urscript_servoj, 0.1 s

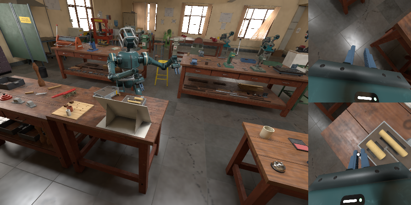R joints 67 10 -51 78 -139 85 26, 627 -10 139, 51 23 -83, 40 -92 0, 9. L joints -3 64 40 108 -111 96 2, 411 534 196, 57 3 -82, 3 -100 -1, 27. Torso joints 377. Base. Camera 1880 -438 788, -78 36 -52, 38 92 6
servoj([1.1624, 0.1669, -0.8890, 1.3556, -2.4209, 1.4785, 0.4485]) # right
rq_move(234) # right
servoj([-0.0508, 1.1244, 0.6929, 1.8853, -1.9363, 1.6668, 0.0368]) # left
rq_move(192) # left
set_torso([0.377])
set_base([0.000, 0.000, 0.0000])

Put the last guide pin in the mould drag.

servoj([1.1348, 0.1741, -0.9014, 1.3533, -2.4262, 1.4413, 0.4346]) # right
rq_move(240) # right
